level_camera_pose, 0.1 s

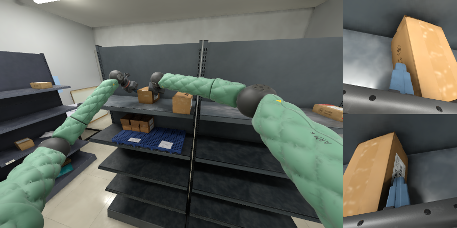R -116 195 879, -18 59 79, 97 23 5, 0. L -251 195 907, 51 62 59, 84 -24 -48, 0. Camera 1634, 0 38 92, 100 0 0
R471549470482559579597523505000 L437549477551562559584476452000

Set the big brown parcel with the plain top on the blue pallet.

R468545465481559579597524506000 L438545472553561559583475451000
